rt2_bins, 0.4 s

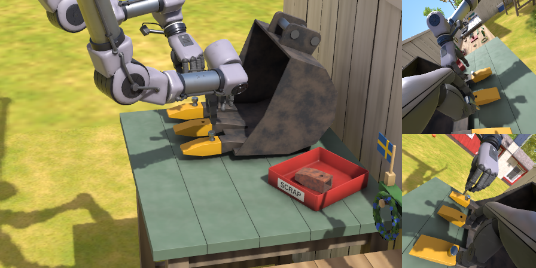R 481 -61 118, -1 -1 -100, 56 83 -1, 61, tips 15 9 124, 24 84 126, 5 84 126, -14 84 122, -36 85 110. L 502 100 147, 3 -6 -100, 7 100 -6, 6, tips 15 -36 124, 21 -57 126, 5 -57 125, -11 -51 122, -29 -53 110. Base. Camera -494 -1355 879, 52 72 -45, 81 -59 0

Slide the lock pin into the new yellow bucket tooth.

0 128 128 128 128 128 128 94 128 128 128 128 128 128 128 128 128 128 128 128 128 128 128 128 128 128 128 128 128 255 128 128 128 128 128 128 128 128 128 128 128 128 128 128 128 128 128 100
